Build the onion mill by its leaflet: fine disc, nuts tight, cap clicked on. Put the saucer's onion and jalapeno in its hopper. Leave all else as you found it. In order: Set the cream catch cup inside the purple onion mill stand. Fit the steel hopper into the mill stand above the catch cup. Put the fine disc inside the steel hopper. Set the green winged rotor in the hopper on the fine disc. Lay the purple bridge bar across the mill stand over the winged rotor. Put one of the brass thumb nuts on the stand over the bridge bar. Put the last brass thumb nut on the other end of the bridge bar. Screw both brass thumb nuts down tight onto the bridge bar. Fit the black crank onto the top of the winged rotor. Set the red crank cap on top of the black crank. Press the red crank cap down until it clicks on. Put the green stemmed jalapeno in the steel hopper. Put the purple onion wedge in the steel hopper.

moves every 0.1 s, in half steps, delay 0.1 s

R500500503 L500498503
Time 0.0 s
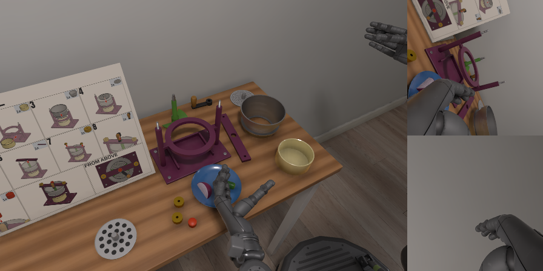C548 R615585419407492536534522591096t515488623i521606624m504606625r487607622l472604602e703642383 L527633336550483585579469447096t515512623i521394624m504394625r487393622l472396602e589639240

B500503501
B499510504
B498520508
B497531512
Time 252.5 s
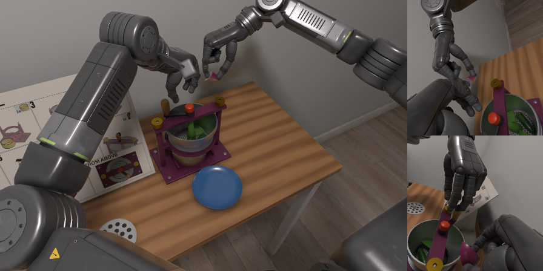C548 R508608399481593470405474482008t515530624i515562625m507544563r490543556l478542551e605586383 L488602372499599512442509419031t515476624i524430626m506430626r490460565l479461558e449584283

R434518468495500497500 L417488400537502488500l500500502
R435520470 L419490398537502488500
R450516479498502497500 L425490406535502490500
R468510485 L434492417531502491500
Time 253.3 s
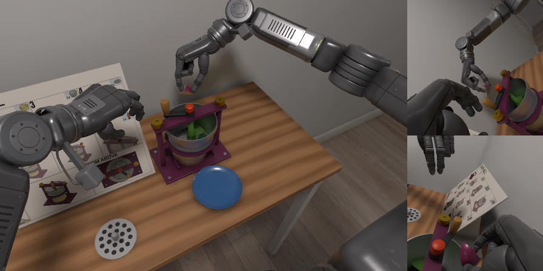C548 R492613392483593467404477484008t515529625i515561625m507544563r490543556l478542551e589587378 L464598344510587549443545431031t515476624i524430626m506430626r490460566l478461560e443590233

L502498499500500500500
hold
hold
hold
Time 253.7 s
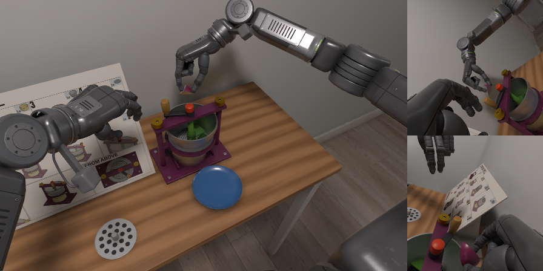C548 R492613392483593467404477484008t515529625i515561625m507544563r490543556l478542551e589587378 L463598343510586549443546432031t515476624i524430626m506430626r490460566l478461560e443590231

hold
L504498499
hold
L504498499
L504498499
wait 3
R503508495
R504520492
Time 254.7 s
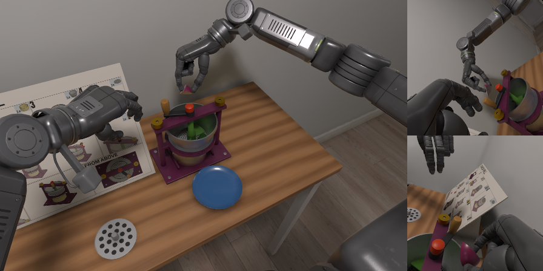C548 R492613392483593467404477484008t515529625i515561625m507544563r490543556l478542551e589587378 L463598343510587549443545431031t515476624i524430626m506430626r490460566l478461560e443590231

R503534488
R502538486e506518501 L503498500
R502544483e508520501
R502542483
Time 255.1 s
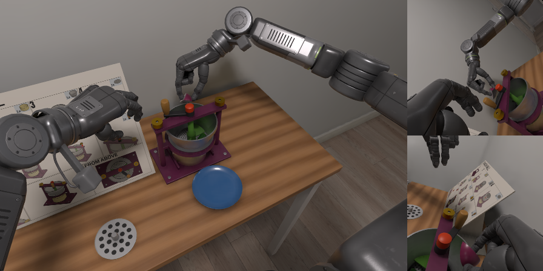C548 R492620390483593467404477484008t515529625i515561625m507544563r490543556l478542551e590591378 L463598343510587549443545431031t515476624i524430626m506430626r490460566l478461560e443590231

R502544483498498501500
R500542484
R502536486
R503528488
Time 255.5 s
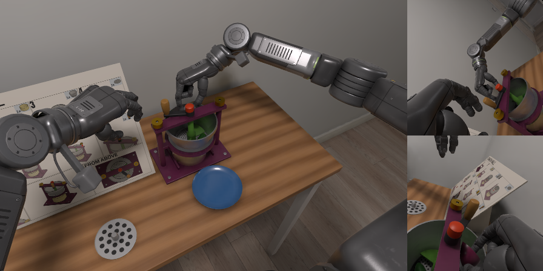C548 R491629387483592466404476483008t515529625i515561625m507544563r490543556l478542551e592596378 L463599343510587549443545431031t515476624i524430626m506430626r490460566l478461560e443590231

R502516493
hold
hold
hold
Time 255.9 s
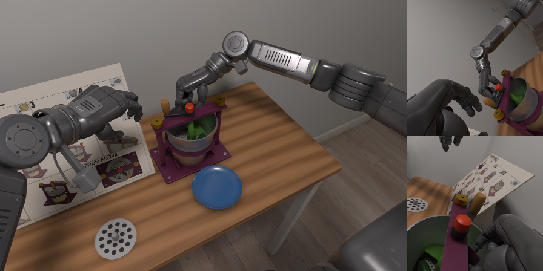C548 R491632386483592466404476483008t515529625i515561625m507544563r490543556l478542551e592598377 L463598343510587549443545431031t515476624i524430626m506430626r490460566l478461560e443590231

Rt501506498i501494498
R503496500502502499500t500502500i500498500
Rt500499500i500501500
R504496499500504500500t500499500i500501500
R504498499499504498500t500498500i500502500
R504498499499504498500t500498500i500502500
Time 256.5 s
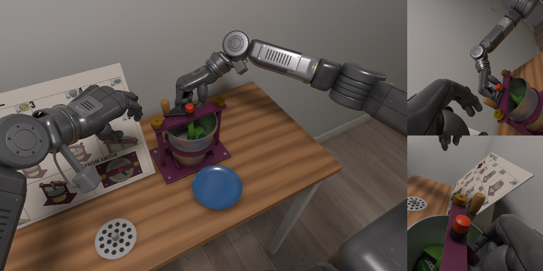C548 R491632386483593467404477484011t515528625i515563625m507544563r490543556l478542551e593598377 L463599343510587549443545431031t515476624i524430626m506430626r490460566l478461560e443590231

R503494500t500496500i500504500m500500502r500499502l500499501
R501486502t500498500i500504500m500497504r500498504l500500503
R502466509m500499507r500499503l500499504
R502448516501498502500m500500506r500499506
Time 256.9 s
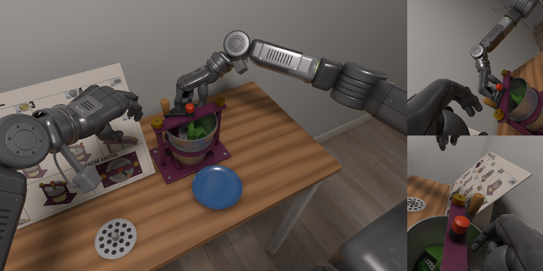C548 R491631386483593467404478486015t515525625i515567625m507543565r490542558l478541553e593598378 L463599343510587549443545431031t515476624i524430626m506430626r490460566l478461560e443590231

R505434522501496502500m500500503r500499505l501498504
R505430522m500500502r500499505
R505430522498496501500m500500502r500500502l501499503
R505436519r500500501
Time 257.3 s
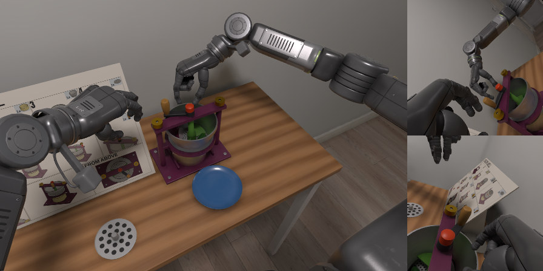C548 R492620390483593467404477484016t515525625i515568626m507543571r490540565l479539558e591592378 L463599343510587549443545431031t515476624i524430626m506430626r490460566l478461560e443590231

R511442520501498502500m499500502e490460500
R521452517t501498500i500502500m499501502l500500501
R545460518t501493500i500508500
R568468518t500490500i499510500
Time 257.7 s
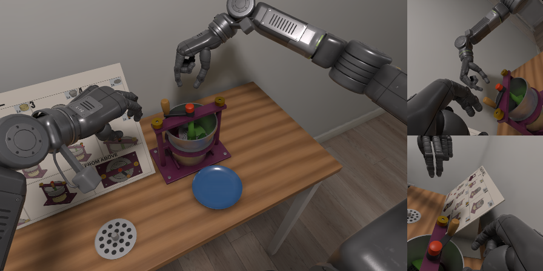C548 R493609394483593467404476483016t515524625i515569626m506543573r490540566l479539559e589585378 L463599343510587549443545431031t515476624i524430626m506430626r490460566l478461560e443590231

R591468524
R604466525i500504500
R606466523i500501500e585492519
R596468521
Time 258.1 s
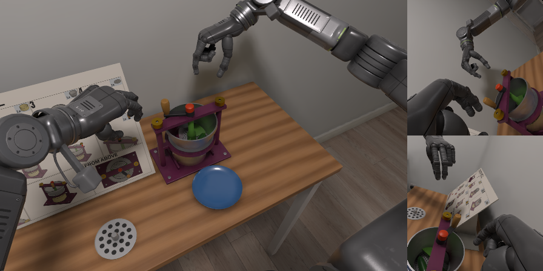C548 R508603399483593467404476483031t515515625i515579626m506544574r490540566l479539560e603584383 L464598343510587549443545432031t515476624i524430626m506430626r490460566l478461560e443590231

R572474517
R547484511
R524492504
hold
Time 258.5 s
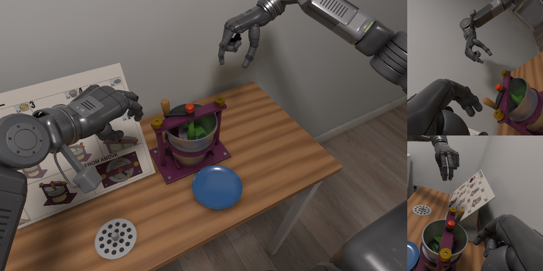C548 R522599402483593467404476483032t515515625i515579626m506544574r490540566l479539560e614583384 L464598343510587549443545431031t515476624i524430626m506430626r490460566l478461560e443590231

R503498498
hold
hold
hold
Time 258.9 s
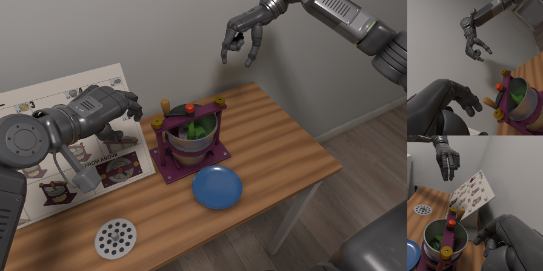C548 R523598402483593467404476483032t515515625i515579626m506544574r490540566l479539560e615583384 L463599343510587549443545431031t515476624i524430626m506430626r490460566l478461560e443590231

hold
hold
hold
hold
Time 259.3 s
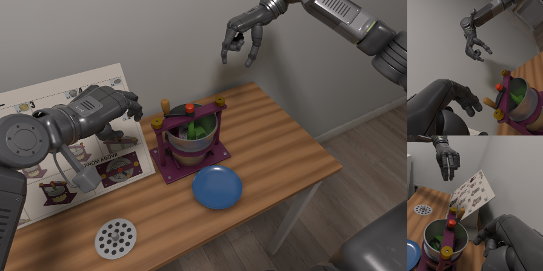C548 R523598402483593467404476483032t515515625i515579626m506544574r490540566l479539560e615583384 L463599343510587549443545431031t515476624i524430626m506430626r490460566l478461560e443590231

done
